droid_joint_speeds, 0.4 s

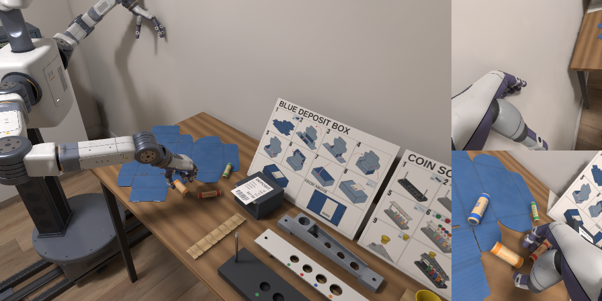R joints 85 69 -92 87 102 -49 -22, 592 -396 843, 1 0 -100, 83 56 1, 46, tips 15 17 124, 24 77 125, 6 79 125, -10 40 65, -21 39 59. L joints 57 91 -22 112 98 -82 20, 434 408 1092, 4 -12 -99, -99 11 -6, 96, tips 15 12 123, 21 -106 124, 4 -106 125, -12 -107 121, -23 -98 105. Torso joints 583. Base. Camera 678 -1221 1553, 6 81 -58, 100 -8 0

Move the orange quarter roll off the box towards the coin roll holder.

[-0.02, -0.01, -0.02, 0.05, -0.07, 0.04, 0.09, 0.53, 0.000, -0.012, 0.002, 0.000, 0.010, 0.000, 0.000, 0.003, 0.002, 0.000, 0.000, 0.002, 0.000, 0.000, 0.004, 0.00, 0.00, 0.00, 0.00, 0.00, 0.00, 0.00, 0.00, 0.000, 0.000, 0.000, 0.000, 0.000, 0.000, 0.000, 0.000, 0.000, 0.000, 0.000, 0.000, 0.001, 0.000, -0.002, 0.000, 0.000, 0.000, 0.000]
